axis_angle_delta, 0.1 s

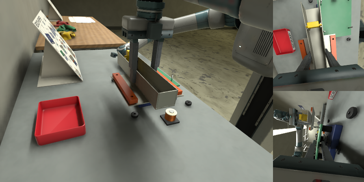R 572 -112 876, -23 97 0, 0 0 -100, 25. L 627 142 964, 0 0 -100, -97 -23 0, 56. Base. Camera 736 569 1175, -18 -84 -51, -98 17 7

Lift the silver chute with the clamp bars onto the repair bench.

right position: -0.2 0.7 0.0; rotation: -0.69 0.27 0.67 0.1
left position: 2.6 7.4 -2.3; rotation: 0.41 -0.56 0.72 0.4; gripper: 4.0
base: 0.0 0.0 0.0
